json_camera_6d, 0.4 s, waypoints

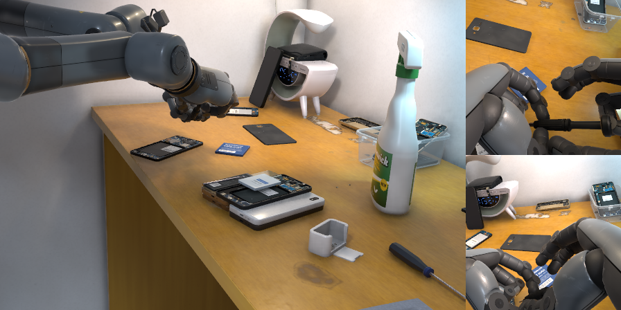R -59 -90 1081, -24 40 89, 95 -10 30, 44, tips 17 17 123, 26 77 125, 6 77 125, -13 40 66. L -72 -61 1103, 23 89 -39, -68 -14 -72, 0, tips 15 -34 107, 25 -54 108, 6 -45 64, -14 -43 57. Base. Camera 377, 4 -95 -32
{"right": {"position": [-0.059, -0.090, 1.081], "rotation": [-0.211, -0.911, 0.354, 0.948, -0.102, 0.302], "gripper": 0.044, "thumb": [0.017, 0.017, 0.123], "index": [0.026, 0.077, 0.125], "middle": [0.006, 0.077, 0.125], "ring": [-0.013, 0.040, 0.066]}, "left": {"position": [-0.072, -0.061, 1.103], "rotation": [0.698, -0.435, -0.569, -0.677, -0.142, -0.722], "gripper": 0.000, "thumb": [0.015, -0.034, 0.107], "index": [0.025, -0.054, 0.108], "middle": [0.006, -0.045, 0.064], "ring": [-0.014, -0.043, 0.057]}, "base": [0.000, 0.000, 0.000]}

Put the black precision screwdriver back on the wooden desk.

{"right": {"position": [-0.047, -0.112, 1.052], "rotation": [-0.205, -0.908, 0.365, 0.949, -0.094, 0.300], "gripper": 0.049, "thumb": [0.016, 0.013, 0.124], "index": [0.026, 0.077, 0.124], "middle": [0.006, 0.077, 0.124], "ring": [-0.013, 0.041, 0.065]}, "left": {"position": [-0.070, -0.062, 1.103], "rotation": [0.693, -0.438, -0.573, -0.683, -0.141, -0.717], "gripper": 0.000, "thumb": [0.019, -0.045, 0.103], "index": [0.024, -0.045, 0.103], "middle": [0.006, -0.045, 0.064], "ring": [-0.013, -0.042, 0.057]}, "base": [0.000, 0.000, 0.000]}
